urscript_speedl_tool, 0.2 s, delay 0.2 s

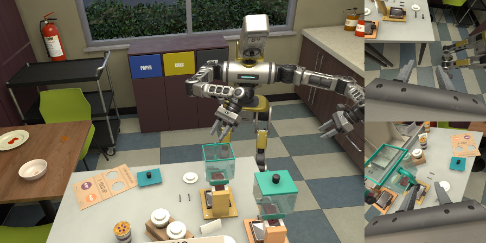R 106 758 1011, -56 67 -48, -65 0 76, 46. L 597 808 1053, -69 70 15, 21 0 98, 56. Base. Camera 1043, -4 56 83, 100 6 0

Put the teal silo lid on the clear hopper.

speedl(in_tool([-0.065, 0.207, 0.071, 0.31, 0.07, -0.26]), a=5) # right
rq_move(148) # right
speedl(in_tool([0.000, 0.000, 0.000, 0.00, 0.00, 0.00]), a=5) # left
rq_move(125) # left
set_base([0.000, 0.000, 0.00])
